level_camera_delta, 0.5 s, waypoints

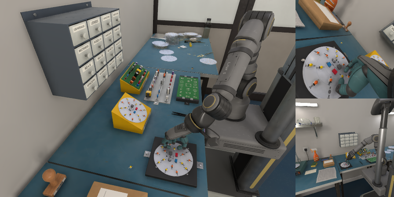R 96 474 365, 1 100 0, -100 1 10, 11, tips 14 21 91, 15 54 92, 6 37 60. Base. Camera 488, 1 58 82, 100 -1 0

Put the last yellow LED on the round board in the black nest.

R499488499500500500501t500501500i499503500m500500501
